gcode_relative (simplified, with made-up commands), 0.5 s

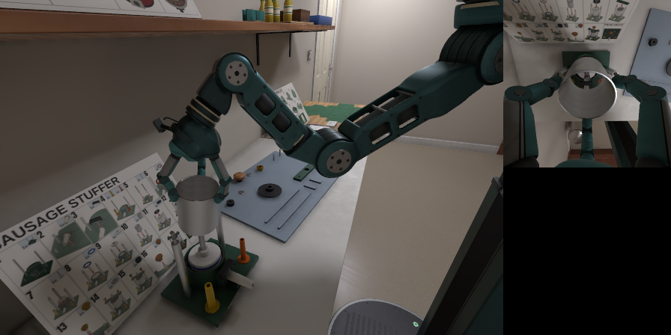R 549 345 1135, 16 -1 -99, -49 -87 -7, 84, tips 0 -51 152, 44 25 152, -43 25 152. Base. Camera 238 673 1414, 42 -77 -47, -89 -46 -5

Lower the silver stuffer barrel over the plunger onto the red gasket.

G91 G1 X15.3 Y-0.1 Z-66.2 A0.0 B8.0 C-0.1 S69.4
M100 (index) 0.0 0.0 -1.0
